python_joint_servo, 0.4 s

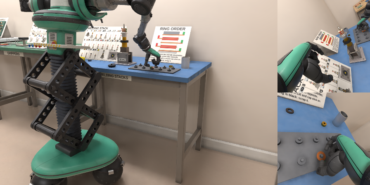R joints 88 89 -119 129 19 -53 105, 395 -342 775, 7 12 -99, 87 -50 0, 20, tips 17 22 106, 17 71 108, 7 44 74, -10 40 66, -21 39 59. L joints -3 93 11 119 137 -41 -52, 455 217 1040, 21 -37 -91, -46 78 -42, 47, tips 15 -4 125, 15 -90 125, 7 -43 74, -10 -40 66, -22 -39 60. Torso joints 240. Base. Camera -790 -1147 1049, 76 58 -30, 61 -79 -1
right.servo_j([1.528, 1.558, -2.079, 2.251, 0.323, -0.925, 1.824])
right.gripper.move(0.020)
right.move_thumb(0.017, 0.022, 0.106)
right.move_index(0.017, 0.071, 0.108)
right.move_middle(0.007, 0.044, 0.074)
right.move_ring(-0.010, 0.040, 0.066)
right.move_little(-0.021, 0.039, 0.059)
left.servo_j([-0.050, 1.618, 0.201, 2.073, 2.396, -0.708, -0.904])
left.gripper.move(0.047)
left.move_thumb(0.015, -0.004, 0.125)
left.move_index(0.015, -0.090, 0.125)
left.move_middle(0.007, -0.043, 0.074)
left.move_ring(-0.010, -0.040, 0.066)
left.move_little(-0.022, -0.039, 0.060)
torso.move(0.240)
base.move(0.000, 0.000, 0.000)

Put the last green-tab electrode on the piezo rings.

right.servo_j([1.503, 1.528, -2.091, 2.222, 0.283, -0.911, 1.870])
right.gripper.move(0.013)
right.move_thumb(0.017, 0.027, 0.107)
right.move_index(0.018, 0.065, 0.108)
right.move_middle(0.007, 0.044, 0.075)
right.move_little(-0.021, 0.039, 0.060)
left.gripper.move(0.048)
left.move_thumb(0.015, -0.004, 0.124)
left.move_little(-0.021, -0.039, 0.059)
